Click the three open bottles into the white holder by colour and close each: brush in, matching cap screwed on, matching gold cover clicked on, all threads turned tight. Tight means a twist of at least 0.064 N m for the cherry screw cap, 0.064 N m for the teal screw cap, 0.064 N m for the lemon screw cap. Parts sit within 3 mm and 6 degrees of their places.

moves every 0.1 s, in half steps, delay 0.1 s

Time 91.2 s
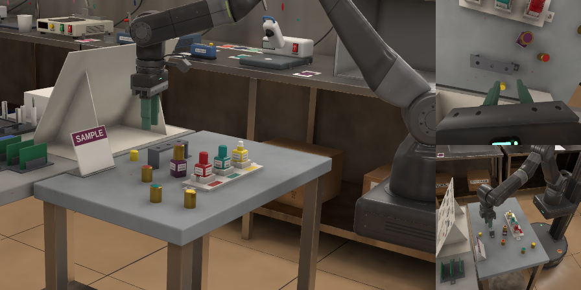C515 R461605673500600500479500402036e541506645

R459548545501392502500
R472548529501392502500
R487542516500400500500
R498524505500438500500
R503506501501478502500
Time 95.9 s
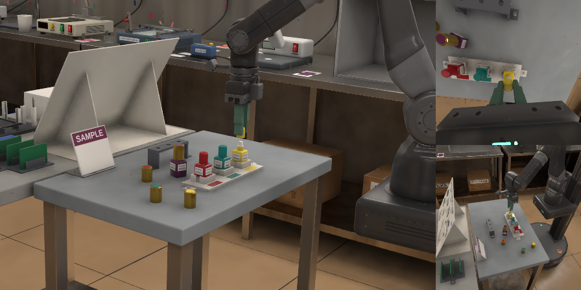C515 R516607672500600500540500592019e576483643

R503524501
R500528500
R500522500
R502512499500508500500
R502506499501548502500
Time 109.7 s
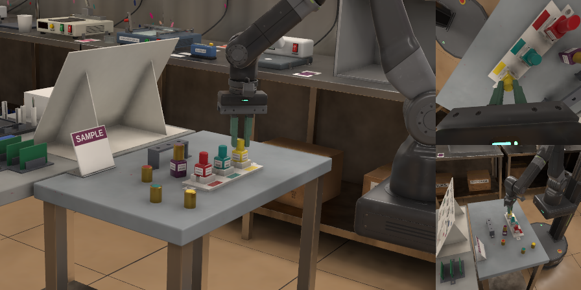C515 R517615672500600500400500491019e570485644

R502500499501612502500
R502500499500612500500
R502500499500612500500
R502498499500612500500
R502498499500612500500
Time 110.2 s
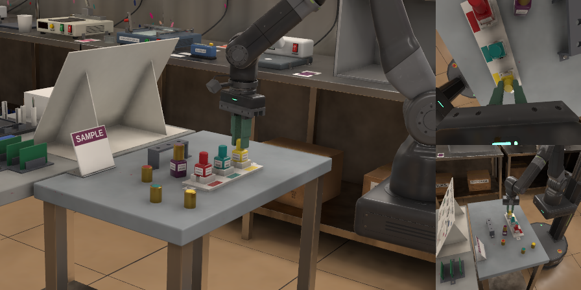C515 R516615672500600500442500582020e570485644

R502498499500604500511
R504498499500566500500
R502500499500526500500
R502500499
hold
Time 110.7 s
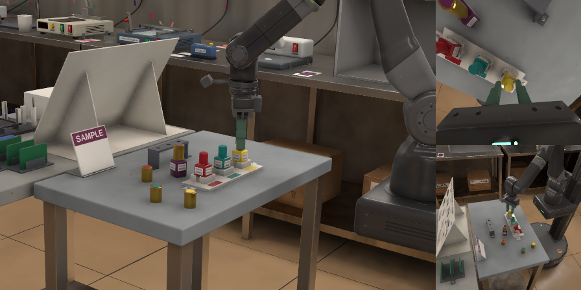C515 R517615672500600500500500600031e570485644

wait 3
R502464499500490500510
R497434497500480500500
R467434480501478502500
R431452464500478500500
R410472452500476500500
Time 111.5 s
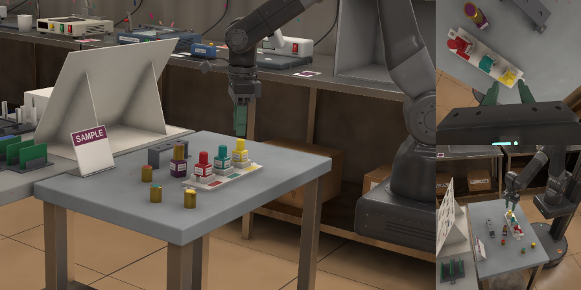C515 R514605670500600500488500599041e575483642

R405488450498476501500
R402500449498478501500
R402506449500478500500
R402512449500478500500
R404520448498478501500
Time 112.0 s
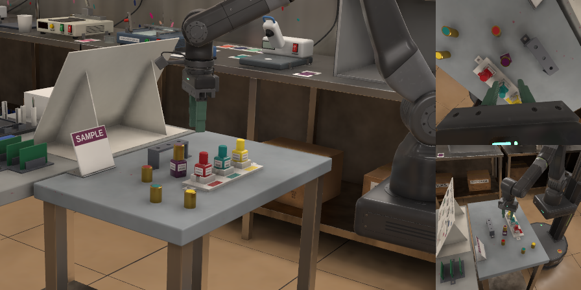C515 R488602656500600500467500595041e561490636

R409532450499478503500
R418542456501478502500
R441548468501478502500
R468548482499478503500
R490528495499486503500
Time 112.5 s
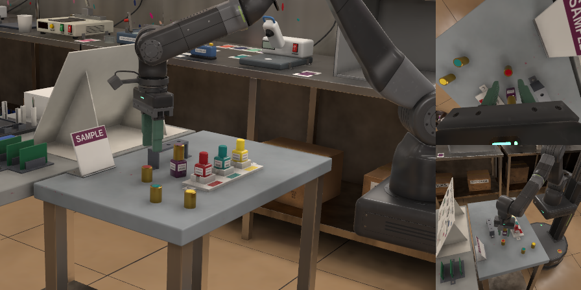C515 R465611643501600500448500586041e543504631

R498510501
hold
R503498501
hold
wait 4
R503520501
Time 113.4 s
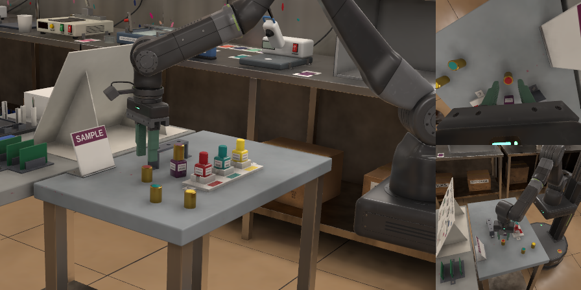C515 R463615643500600500443500582041e540506630

R504540500
R503544501
R503532501500500500460
R503516501
R503506501
